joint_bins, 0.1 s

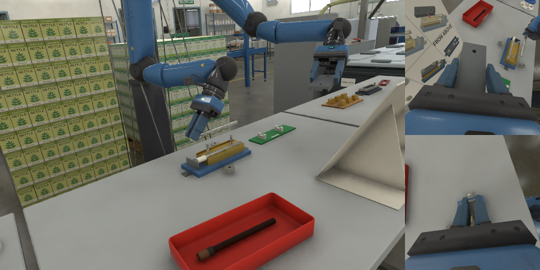R joints 3 -13 109 -38 -110 -71, 291 -357 107, -29 -57 -77, -86 50 -5, 15. L joints -13 42 48 54 -86 92, 625 -93 224, -12 -80 -59, -99 14 0, 58. Torso joints 841. Base. Camera 667 -1016 390, -43 83 -35, 90 43 -8

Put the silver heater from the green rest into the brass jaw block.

128 128 126 124 128 124 0 128 128 128 128 128 128 122 128 128 128 128
